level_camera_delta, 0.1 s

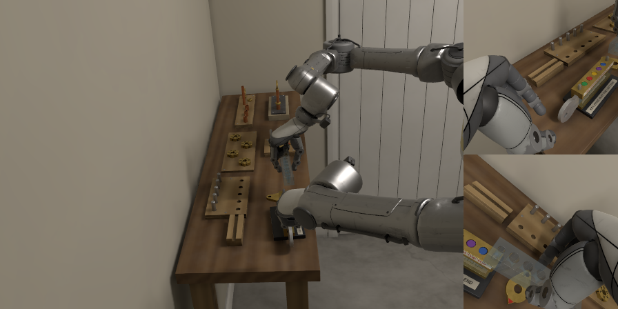R 86 694 1223, 0 100 0, -100 0 1, 13, tips 15 30 134, 16 68 136, 7 48 68, -11 46 61. L 98 674 925, 19 91 36, 88 0 -47, 12, tips 15 -31 134, 16 -71 136, 7 -47 80, -11 -44 71. Base. Camera 810, -5 46 89, 99 10 0

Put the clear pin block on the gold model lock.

R493498444500499501487t501515496i502486495m500500500r500500500 L500500500500500500499t500500500i499501499m500500500r500500500 B500500500
